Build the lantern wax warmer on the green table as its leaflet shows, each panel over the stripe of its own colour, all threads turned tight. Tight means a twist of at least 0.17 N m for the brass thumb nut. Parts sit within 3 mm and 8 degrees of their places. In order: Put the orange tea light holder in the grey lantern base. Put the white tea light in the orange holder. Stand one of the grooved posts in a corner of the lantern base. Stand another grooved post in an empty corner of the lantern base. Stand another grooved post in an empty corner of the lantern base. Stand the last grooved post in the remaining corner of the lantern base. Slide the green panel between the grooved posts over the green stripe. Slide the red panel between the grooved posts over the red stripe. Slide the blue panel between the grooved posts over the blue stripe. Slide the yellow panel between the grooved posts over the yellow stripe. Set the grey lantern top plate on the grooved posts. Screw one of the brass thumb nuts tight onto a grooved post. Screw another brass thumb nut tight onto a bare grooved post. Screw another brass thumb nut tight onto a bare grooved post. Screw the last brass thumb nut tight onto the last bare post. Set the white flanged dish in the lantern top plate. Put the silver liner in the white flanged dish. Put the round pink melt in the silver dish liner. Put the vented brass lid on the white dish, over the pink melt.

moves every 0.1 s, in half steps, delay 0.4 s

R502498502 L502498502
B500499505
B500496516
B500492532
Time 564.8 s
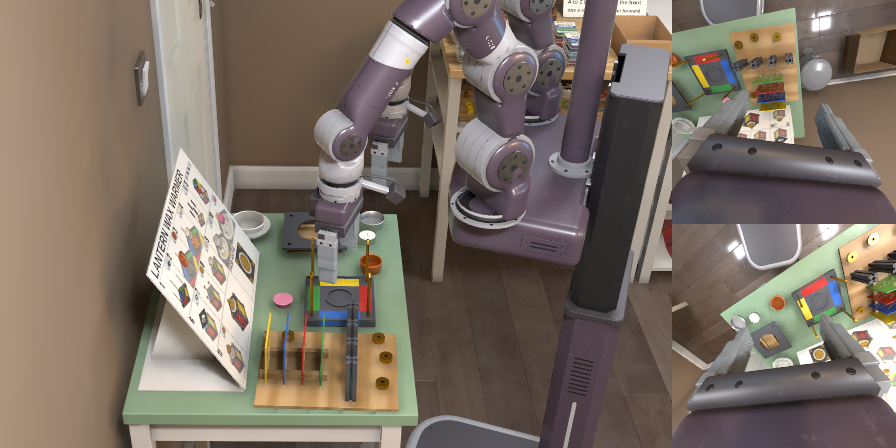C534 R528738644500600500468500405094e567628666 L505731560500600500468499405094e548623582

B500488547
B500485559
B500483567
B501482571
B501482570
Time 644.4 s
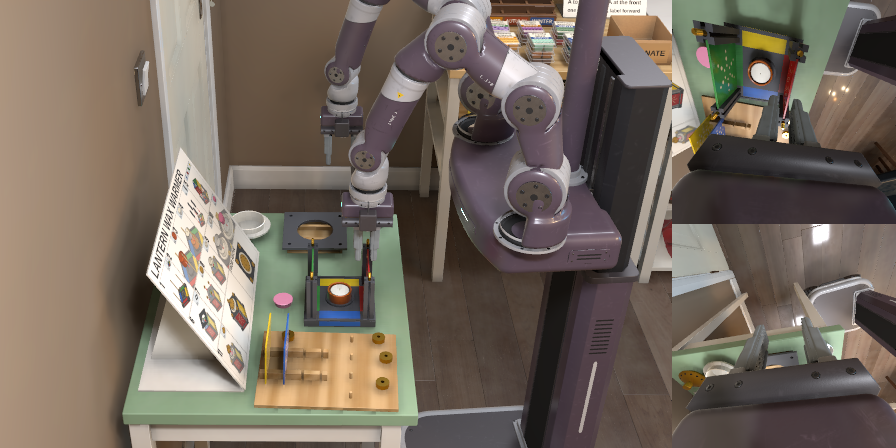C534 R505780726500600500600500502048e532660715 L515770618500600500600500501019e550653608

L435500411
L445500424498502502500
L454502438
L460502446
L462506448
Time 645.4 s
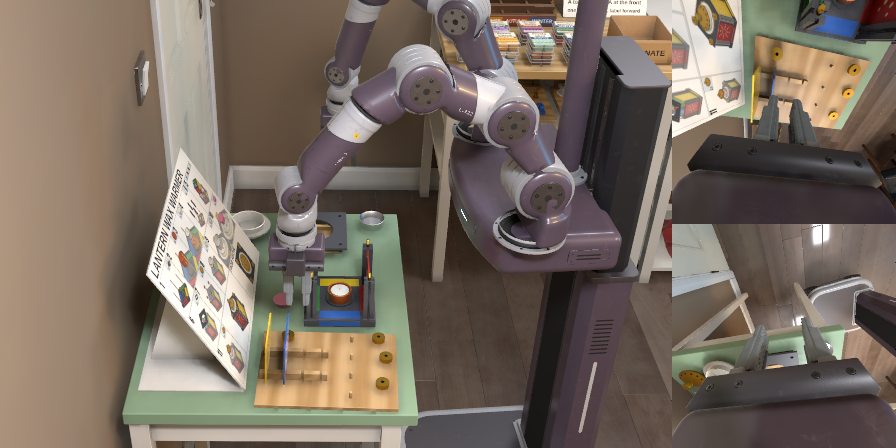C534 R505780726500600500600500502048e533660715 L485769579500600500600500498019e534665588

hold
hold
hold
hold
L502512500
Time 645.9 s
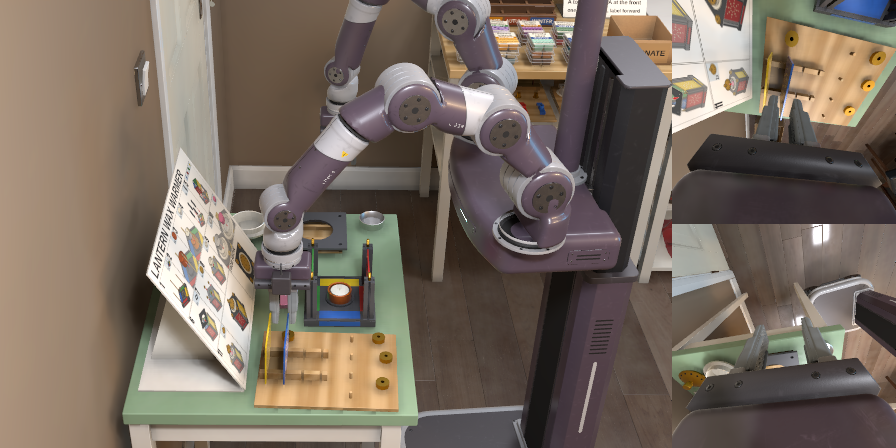C534 R505780726500600500600500502048e533660715 L481772574500600500600500498019e531668586

L502528500500502500500
L502538500
L502540500500500500500
L502536500
L502528500
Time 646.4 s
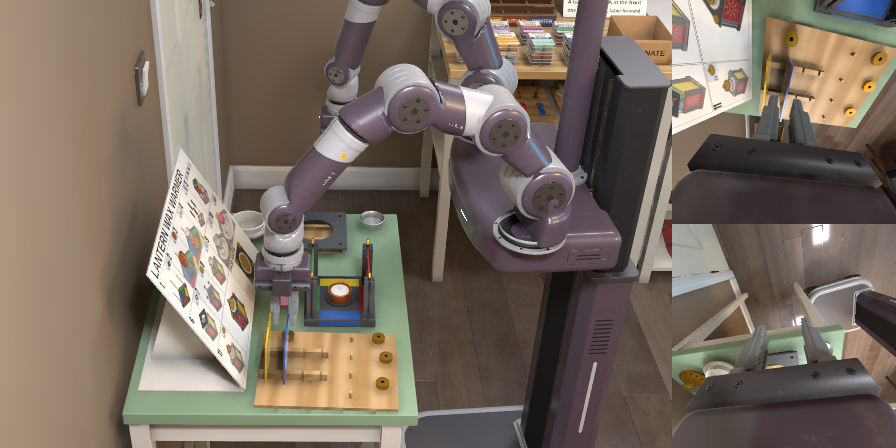C534 R505780726500600500600500502048e533660715 L481775574500600500600500498019e530670586

L504516500
hold
hold
L502498500500500500481
hold
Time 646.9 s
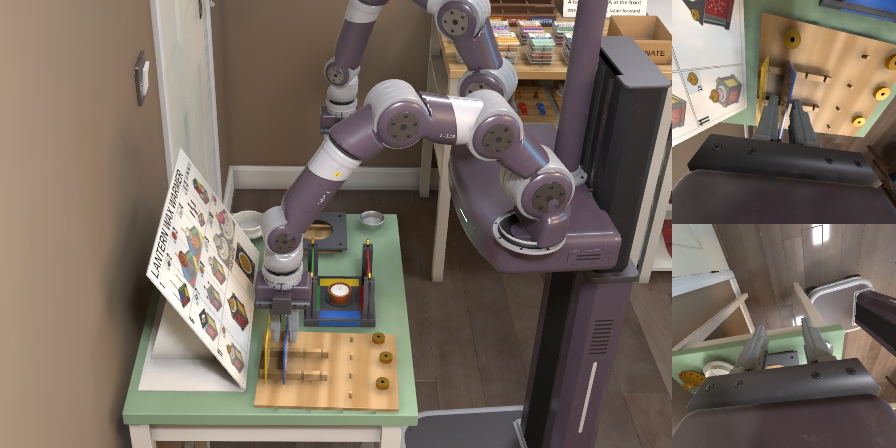C534 R505780726500600500600500502048e533660715 L481784574500600500600500498019e527676585

hold
hold
hold
hold
L502480500
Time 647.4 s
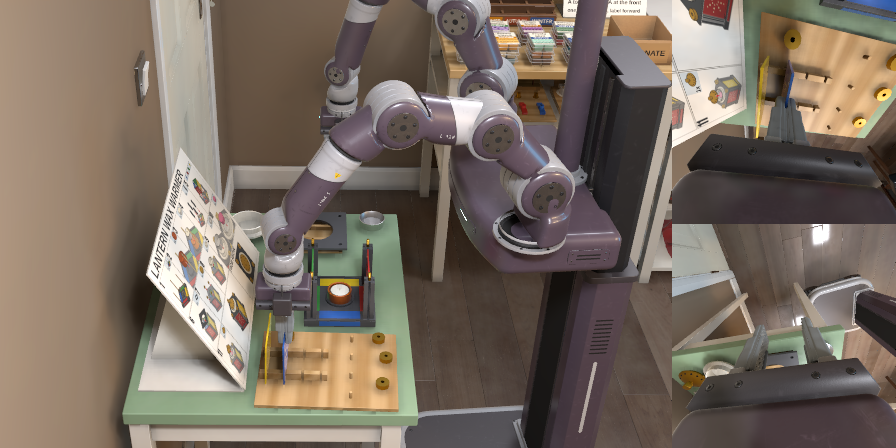C534 R505780726500600500600500502048e533660715 L481784574500600500600500498002e527676585

L502460500500504500500
L508438508500518500500
L515428519500534500500
L521422527500548500500
L525424535502558500500
L527428539502562498500
L529434539500562498500
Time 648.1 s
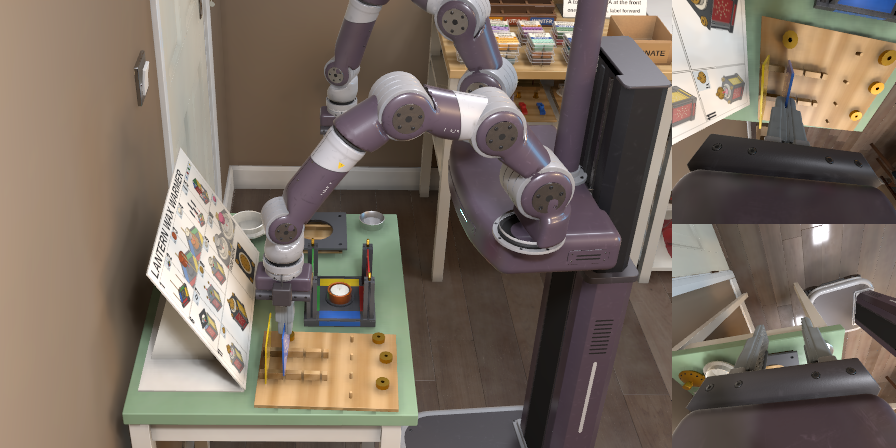C534 R505780726500600500600500502048e533660715 L482777575500600500600500492002e530671586

L530442541500562498500
L534448545502564500500
L538460552502562500500
L538470552502558498500
L534482545500548498500
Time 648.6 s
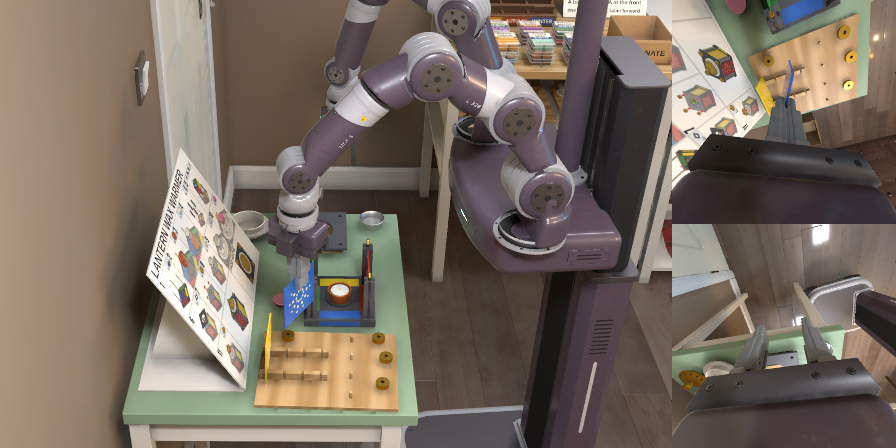C534 R505780726500600500600500502048e533660715 L489757585500600499580500440002e544655594

L527490537500538500500
L521496531502528500500
L519498525502524500500
L519500523500520500500
L521500523500520500500
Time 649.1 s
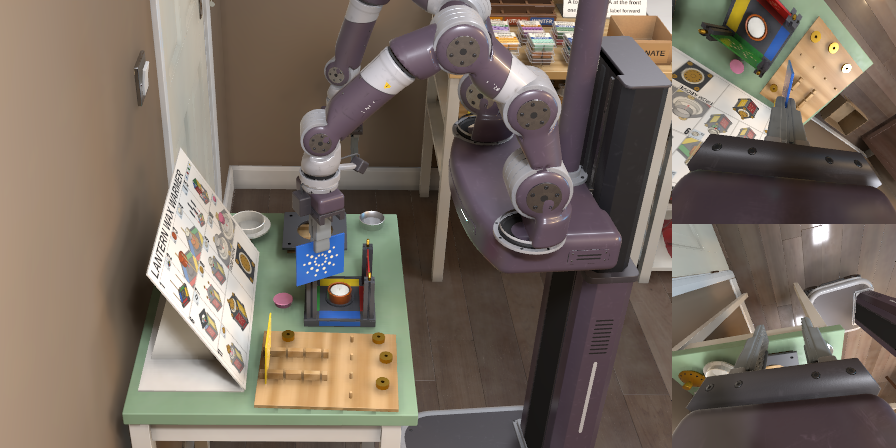C534 R505780726500600500600500502048e533660715 L498749598500600500541500409002e553649600

L519500525500520500500
L519504525502520500500
L517514521502522498500
L513524515500522500500
L508532508500518500500
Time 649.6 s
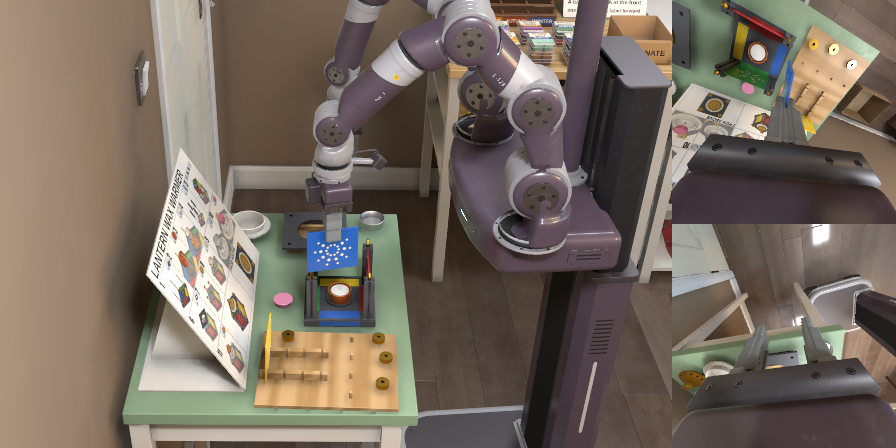C534 R505780726500600500600500502048e533660715 L502749605500600500521500402002e556647602

L506534502500514500500
L502520500
L502506498
hold
hold
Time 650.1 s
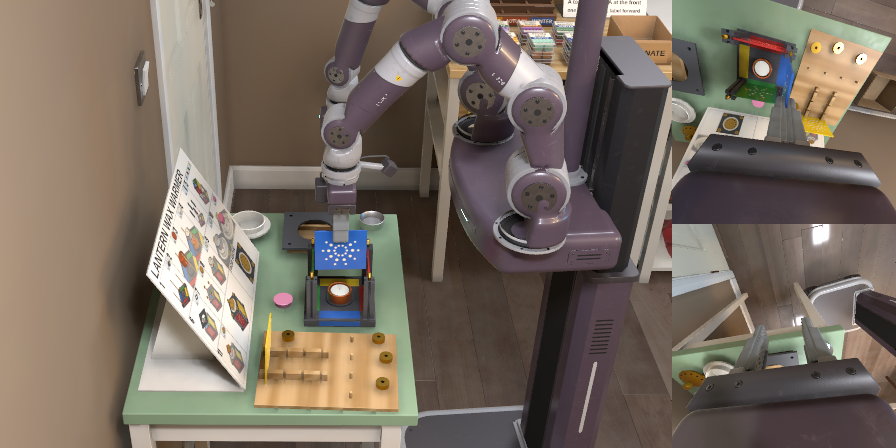C534 R505780726500600500600500502048e533660715 L505754609500600500504500400002e555648604

hold
L502502498
L502506498
L502510498
L502510498
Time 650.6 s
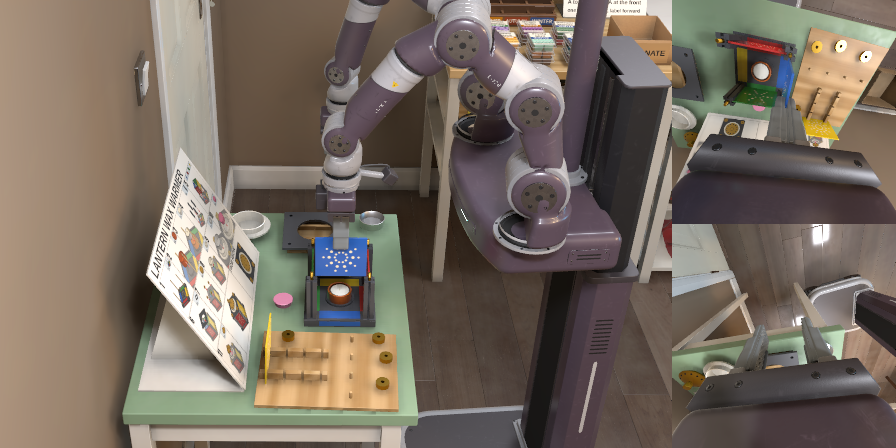C534 R505780726500600500600500502048e533660715 L506757609500600500501500400002e553650604

L502508498
L502508498
hold
L502500500
hold
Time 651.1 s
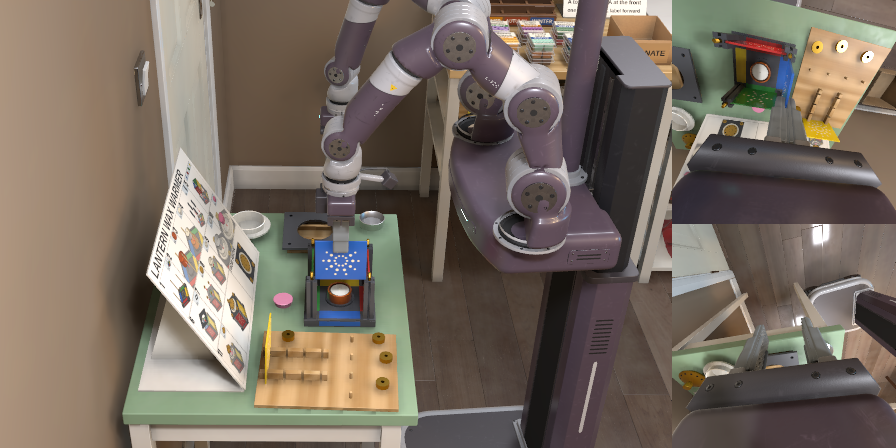C534 R505780726500600500600500502048e533660715 L505759609500600500501500400002e552651604

hold
L502516498
L502536498
L502554498
L502560498
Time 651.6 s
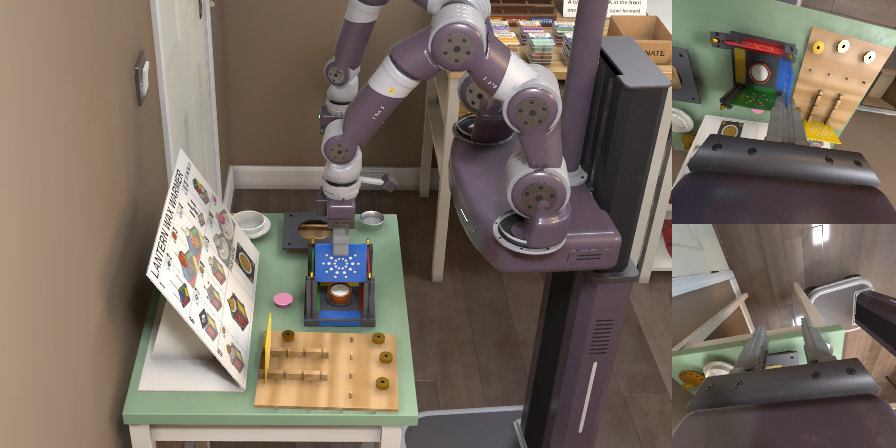C534 R505780726500600500600500502048e533660715 L506760609500600500501500400002e551651604

L504560500
L504554500
L504542498
L502530498
L502514498
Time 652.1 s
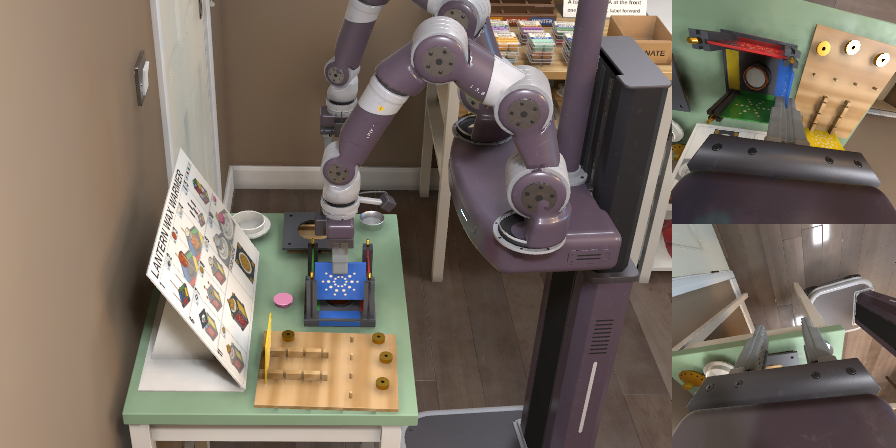C534 R505780726500600500600500502048e533660715 L505774609501600500501500400002e543659605

hold
hold
L502498500500500500514
hold
hold
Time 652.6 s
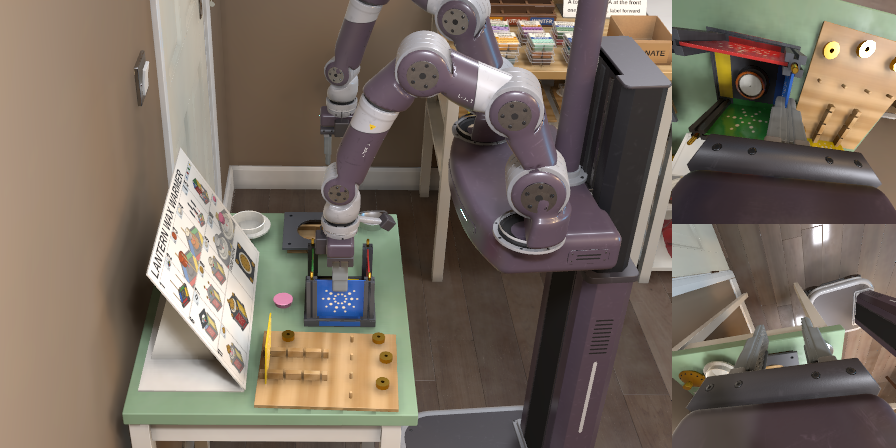C534 R505780726500600500600500502048e533660715 L505782609500600500501500400002e539663605

hold
hold
hold
L502480498
L502462498500498500500
